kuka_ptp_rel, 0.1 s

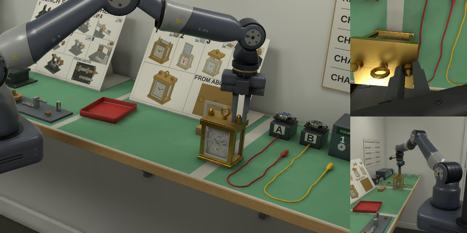R joints 37 64 36 0 81 106, 565 -389 136, -1 0 -100, 60 -80 -1, 16. Torso joints 587. Camera -561 -1279 697, 66 66 -37, 72 -69 6

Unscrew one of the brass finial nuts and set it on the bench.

PTP_REL {A1 -0.03, A2 0.00, A3 0.00, A4 -0.06, A5 0.03, A6 -11.99}
GRIP(0.0)
